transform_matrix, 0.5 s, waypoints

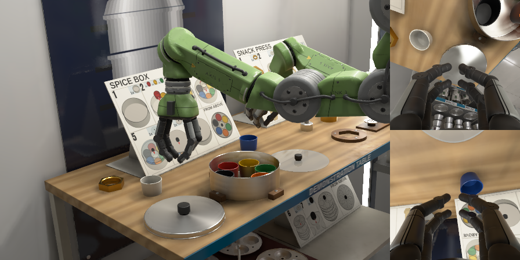R 652 -75 90, 48 -5 -88, 14 99 2, 14, tips 18 -15 146, 18 15 147, -18 15 146, -18 -15 146. L 534 369 135, -5 13 -99, -90 -43 -1, 12, tips 18 14 147, 18 -14 147, -18 -14 146, -18 14 147. Base. Camera -314 1084 562, 70 -64 -31, -69 -72 -6
right matrix: -0.866 0.135 0.481 0.652 0.128 0.991 -0.048 -0.075 -0.483 0.020 -0.876 0.090; gripper: 0.014; thumb: 0.018 -0.015 0.146; index: 0.018 0.015 0.147; middle: -0.018 0.015 0.146; ring: -0.018 -0.015 0.146
left matrix: 0.428 -0.902 -0.050 0.534 -0.893 -0.431 0.129 0.369 -0.138 -0.011 -0.990 0.135; gripper: 0.012; thumb: 0.018 0.014 0.147; index: 0.018 -0.014 0.147; middle: -0.018 -0.014 0.146; ring: -0.018 0.014 0.147
base: 0.000 0.000 0.000

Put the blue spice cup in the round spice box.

right matrix: -0.844 0.089 0.528 0.657 0.076 0.996 -0.046 -0.058 -0.530 0.002 -0.848 0.085
left matrix: 0.430 -0.903 0.000 0.550 -0.903 -0.430 -0.004 0.415 0.003 0.001 -1.000 0.144
